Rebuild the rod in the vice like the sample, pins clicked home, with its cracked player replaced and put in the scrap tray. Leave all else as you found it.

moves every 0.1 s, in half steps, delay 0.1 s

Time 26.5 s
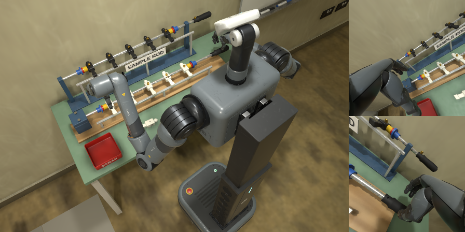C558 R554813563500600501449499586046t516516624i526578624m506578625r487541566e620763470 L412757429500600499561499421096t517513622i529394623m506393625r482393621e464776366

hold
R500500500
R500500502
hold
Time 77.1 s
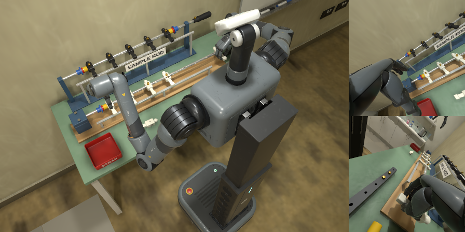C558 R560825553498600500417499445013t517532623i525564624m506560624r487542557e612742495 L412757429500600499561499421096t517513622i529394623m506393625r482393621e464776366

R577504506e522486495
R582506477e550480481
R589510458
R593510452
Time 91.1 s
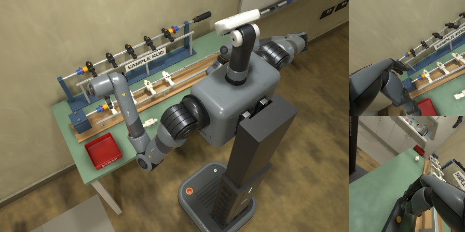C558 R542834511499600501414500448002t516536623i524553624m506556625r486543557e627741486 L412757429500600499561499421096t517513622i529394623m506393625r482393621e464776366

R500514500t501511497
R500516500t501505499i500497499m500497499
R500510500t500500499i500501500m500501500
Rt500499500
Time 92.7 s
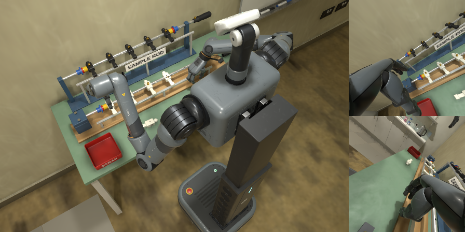C558 R515824508500600501415500447033t517522623i526572624m506571625r487540566e614746492 L412757429500600499561499421096t517513622i529394623m506393625r482393621e464775366

R396464489
R396464489500498500500
R400468491
R412472493502498500500
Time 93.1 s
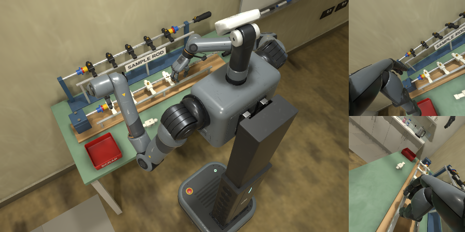C558 R493816506500600500416500445033t517522623i526572624m506571625r487540566e597750496 L412757429500600499561499421096t517513622i529394623m506393625r482393621e464775366

R435478494
R463486495
R488494498500500502500
hold
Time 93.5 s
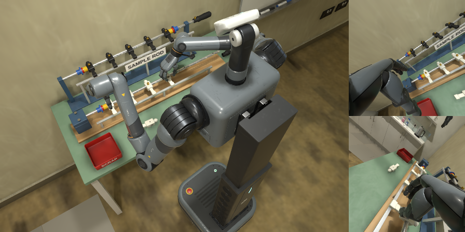C558 R480812505500600501417501445033t517522623i526572624m506571625r487540567e584750498 L412757429500600499561499421096t517513622i529394623m506393625r482393621e464775366

hold
hold
hold
R500516500
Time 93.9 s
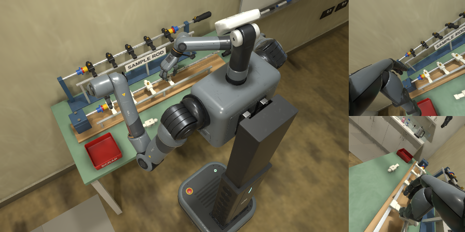C558 R481812505500600501417500445033t517522623i526572624m506571625r487540567e584750498 L412757429500600499561499421096t517513622i529394623m506393625r482393621e464775366

R502534502
R502544502
R502542502
R500538500
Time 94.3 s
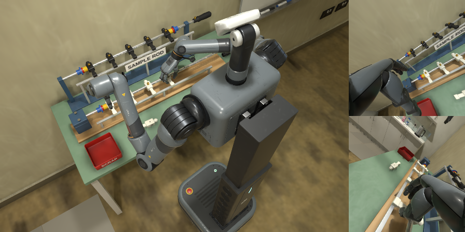C558 R481819505500600501417500445033t517522623i526572624m506571625r487540567e583752497 L412757429500600499561499421096t517513622i529394623m506393625r482393621e464775366

R500532498t500502500i500498500m500497500
R500520500t500504500i500496500m500495500
R500508500t500504500m500495500
Rt500504500i500496500m500495500
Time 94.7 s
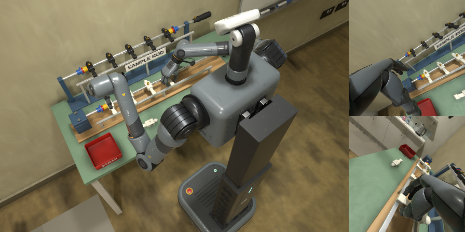C558 R481825505500600501417500445028t517524623i526569624m506568625r487540567e581754495 L412757429500600499561499421096t517513622i529394623m506393625r482393621e464775366

Rt500503500i500496500m500495500
Rt500503500i500496500m500495500
Rt500503500i500496500m500495500
Rt500503500i500496500m500495500
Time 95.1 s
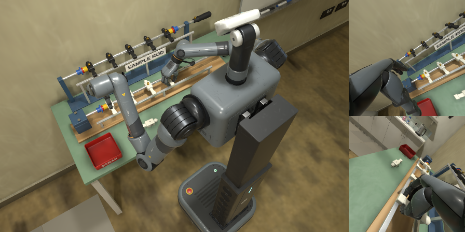C558 R481825505500600501417500445019t517528623i525565624m506562625r487540567e581755495 L412757429500600499561499421096t517513622i529394623m506393625r482393621e464775366

Rt500499500i500501500m500495500
Rt501505499i500498500m500497499
Rt502518495i499492498m500493496r500500498
Rt503530489i499486495m500488493r500500497
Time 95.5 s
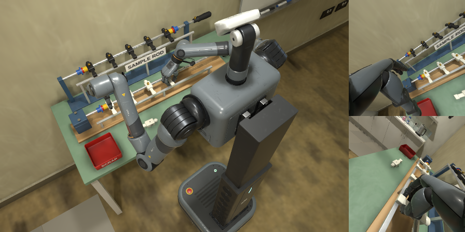C558 R481825505500600501417500445016t517528623i525563625m506559625r487540566e581755495 L412757429500600499561499421096t517513622i529394623m506393625r482393621e464775366

Rt503531487i499485494m500486492
Rt504531487i499484494m500485492r500500497
Rr500500497
hold
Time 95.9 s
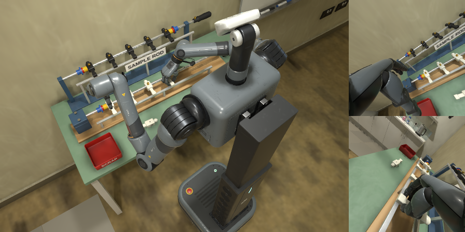C558 R481825505500600501417500445013t516531623i525562624m506559624r487540563e581755495 L412757429500600499561499421096t517513622i529394623m506393625r482393621e464775366

Rr500500497
R504500501
R520498512
R539498523r500501498
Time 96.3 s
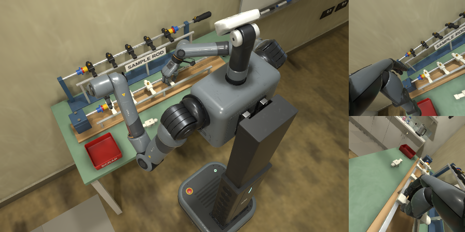C558 R482825506500600501417500445013t516531623i525562624m506559624r487540560e582755495 L412757429500600499561499421096t517513622i529394623m506393625r482393621e464775366

R559498535e545486508
R572500543e553482507
R579500546498502500500r500501498e553482505
R579500546
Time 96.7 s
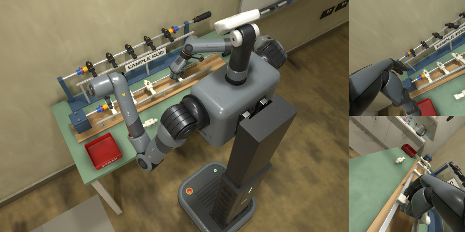C558 R495825514499600501416500445013t516531623i525562624m506559624r487541558e590752496 L412757429500600499561499421096t517513622i529394623m506393625r482393621e464776366

R576500545
R576500545
R579500546
R577502547
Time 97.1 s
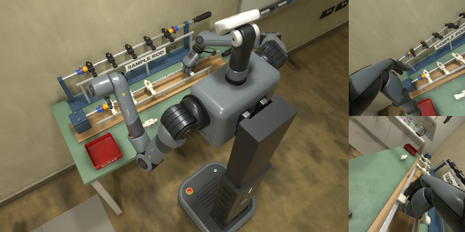C558 R512825523499600500416499445013t516531623i525562624m506559624r487542556e601749496 L412757429500600499561499421096t517513622i529394623m506393625r482393621e464776366

R577502547
R579500546
R577500547
R579502546
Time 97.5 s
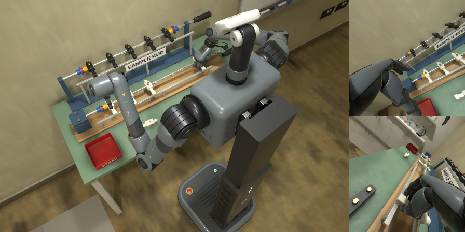C558 R528825534499600500416499445013t516531623i525562624m506559624r487542556e608746495 L412757429500600499561499421096t517513622i529394623m506393625r482393621e464776366

R576500545e518482502
R579500546
R577500547
R576502545500502500500
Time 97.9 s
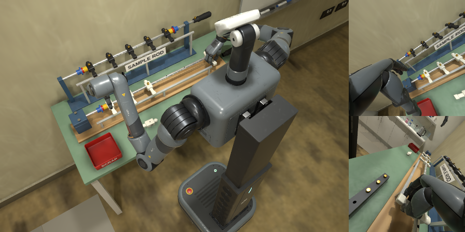C558 R545825543499600500416499445013t516531623i525562624m506559624r487542556e612742495 L412757429500600499561499421096t517513622i529394623m506393625r482393621e464776366

R576502545
R574500545
R568496540
R555492533
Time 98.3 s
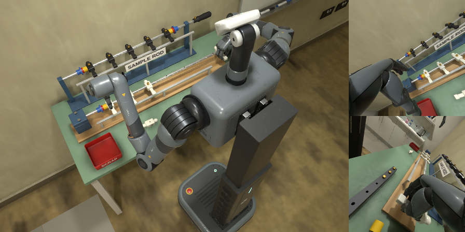C558 R561825553498600500416499446013t516531623i525562624m506559624r487542556e613741496 L412757429500600499561499421096t517513622i529394623m506393625r482393621e464776366

R529474518
R496458502500502498500e519474504
R462462485500508498500
R434476472500514498500
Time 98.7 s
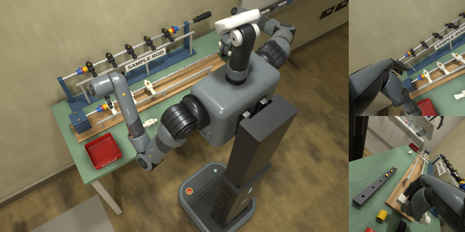C558 R565819556499600500415499447013t516531623i525562624m506559624r487542556e614738497 L412757429500600499561499421096t517513622i529394623m506393625r482393621e464776366

R415486463500518500500
R404490460500520500500
R400492458500520500500
R400492456500522502500e496500502
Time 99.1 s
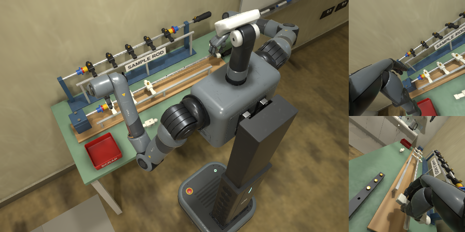C558 R546816548500600500409500459013t516531623i525562624m506559624r487542556e617737495 L412757429500600499561499421096t517513622i529394623m506393625r482393621e464776366

R400490456500522502500
R400490458502522502500
R400492458502520502500
R400492456500520500500
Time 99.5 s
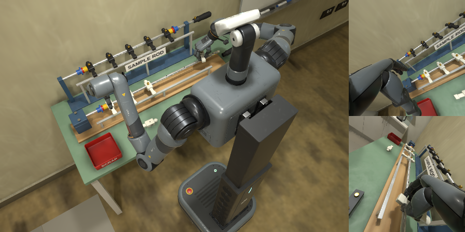C558 R525814539500600500403500475013t516531623i525562624m506559624r487542556e615738496 L412757429500600499561499421096t517513622i529394623m506393625r482393621e464776366

R398490459500522500500
R400490458500522502500
R400492456500520502500
R400492456500520500500
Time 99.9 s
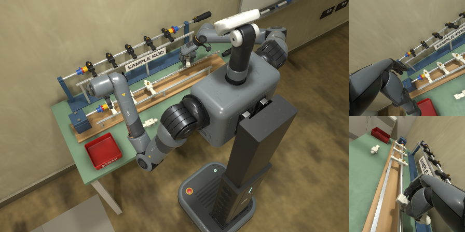C558 R503813530500600500400500490013t516531623i525562624m506559624r487542556e606743498 L412757429500600499561499421096t517513622i529394623m506393625r482393621e464776366

R400492456502522500500
R400492456502522500500
R400492458502520502500
R402492458500520502500
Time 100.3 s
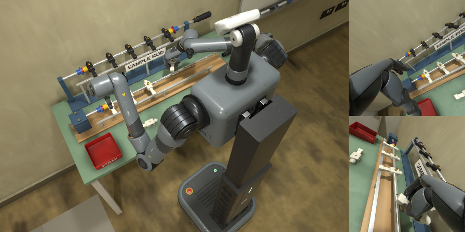C558 R481811521500600500400500506013t516531623i525562624m506559624r487542556e593750497 L412757429500600499561499421096t517513622i529394623m506393625r482393621e464776366

R404492458500522500500
R406492460502520500500
R425494469502516500500
R449496480502512500500
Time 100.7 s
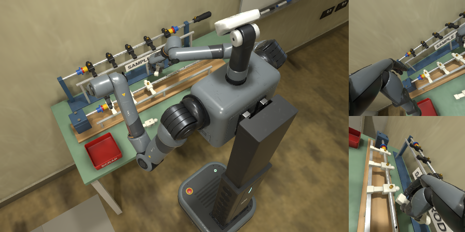C558 R460809512499600500402500520013t516531623i525562624m506559624r487542556e575756493 L412757429500600499561499421096t517513622i529394623m506393625r482393621e464776366

R477500491
R494500497
R502500500
hold
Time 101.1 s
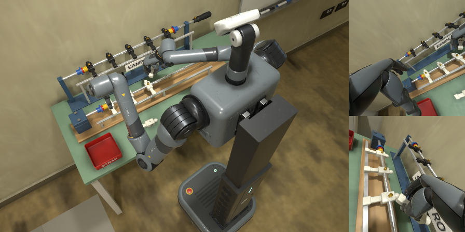C558 R455809510500600501403500524013t516531623i525562624m506559624r487542556e568757491 L412757429500600499561499421096t517513622i529394623m506393625r482393621e464776366

hold
hold
B500500502
B500500510
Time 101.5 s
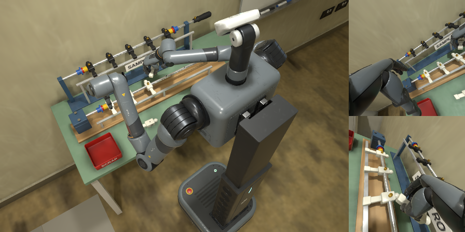C558 R456809510500600501403500524013t516531623i525562624m506559624r487542556e568758491 L412757429500600499561499421096t517513622i529394623m506393625r482393621e464776366

B500500522
L500500498 B500500534
R498500496 L497500494 B500500544
B500500553
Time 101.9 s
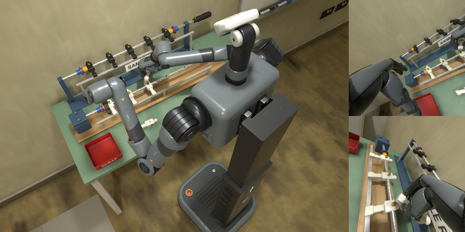C558 R447809503499600500401499517013t516531623i525562624m506559624r487542556e563758492 L410757419500600499567499426096t517513622i529394623m506393625r482393621e465776361

R498498496 B500500561
B500500567
L502500498 B500500572
R500500498 B500500577
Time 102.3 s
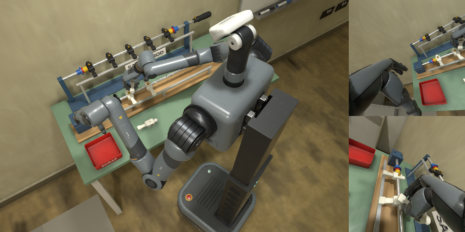C558 R428809482500600500400500499013t516531623i525562624m506559624r487542556e544758492 L406757392500600499579499439096t517513622i529394623m506393625r482393621e471776347

B500500580
B500500580
B500500579
B500500578
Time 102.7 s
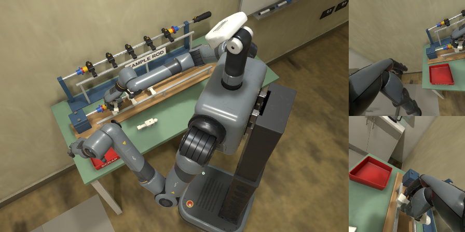C558 R409809450500600500403500475013t516531623i525562624m506559624r487542556e520758488 L409757357500600499591499460096t517513622i529394623m506393625r482393621e483776329

B500500573
B500500568
B500500560
R500500502 B500500552
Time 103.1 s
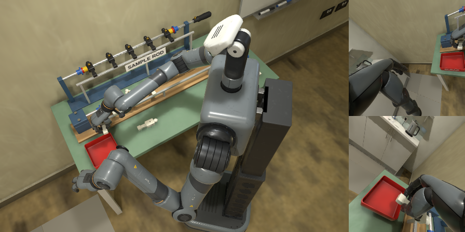C558 R399809418499600500411500455013t516531623i525562624m506559624r487542556e499758478 L419757328500600499598499480096t517513622i529394623m506393625r482393621e497776316

B500500542
R501500504 B500500532
L499498504 B500500521
R501498504 B500500510
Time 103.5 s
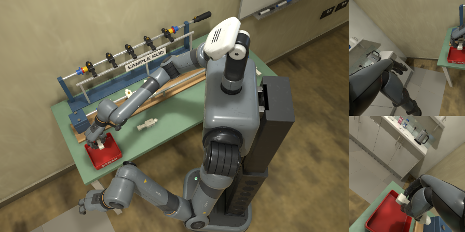C558 R396809400499600500417500445013t516531623i525562624m506559624r487542556e487758471 L427757313500600499600499492096t517513622i529394623m506393625r482393621e508776310

R501498504 L499500504
R501500504
hold
hold
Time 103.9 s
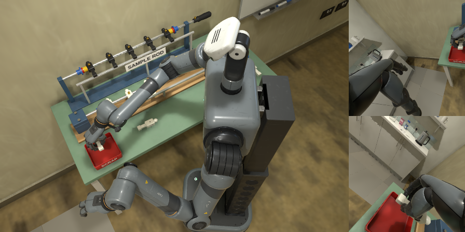C558 R396809399499600500417500444013t516531623i525562624m506559624r487542556e486758470 L428757312501600499600499493096t517513622i529394623m506393625r482393621e509776309

hold
R500522500
R498548500
R496574501500502500500
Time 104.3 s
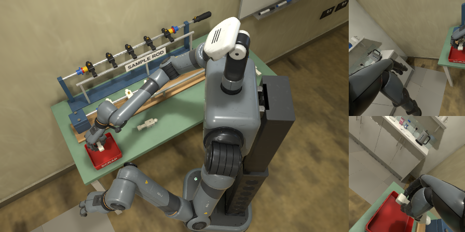C558 R396812399500600500417500444013t516531623i525562624m506559624r487542556e486758470 L428757312501600499600499493096t517513622i529394623m506393625r482393621e509776309

R494590501
R496598499
R496594499502502502500
R498574500
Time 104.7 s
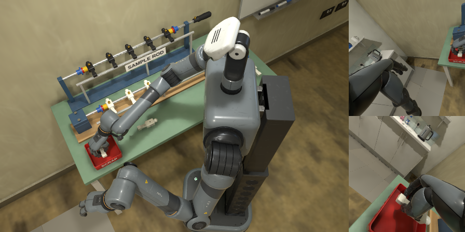C558 R395831399500600500417500445013t516531623i525562624m506559624r487542556e487762463 L427757312501600499600499493096t517513622i529394623m506393625r482393621e509776309

R500552500
R500526500
hold
hold
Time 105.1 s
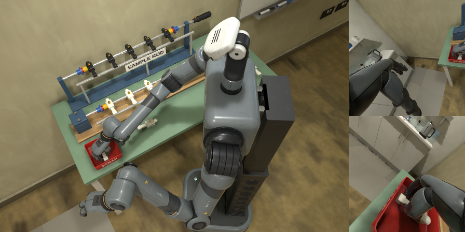C558 R395841399499600501416500445013t516531623i525562624m506559624r487542556e487764456 L428757312501600499600499493096t517513622i529394623m506393625r482393621e509776309

hold
R500502502
R500508502
R500510500
R500510498
R500512500
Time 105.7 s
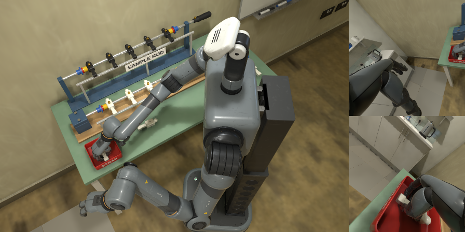C558 R395842399499600501416500445013t516531623i525562624m506559624r487542556e487764455 L428757312501600499600499493096t517513622i529394623m506393625r482393621e509776309

R500498500
hold
hold
hold
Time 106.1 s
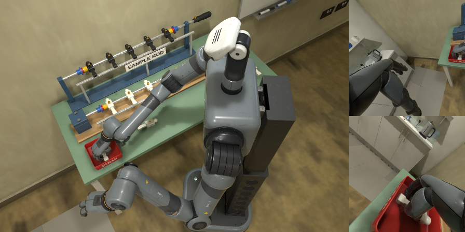C558 R395842399499600501416500445013t517531623i525562624m506559624r487542556e487764455 L428757312500600499600499493096t517513622i529394623m506393625r482393621e509776309

hold
hold
Rt504525491i499487495m500488495r500501500
Rt502510497i500495498m500495498
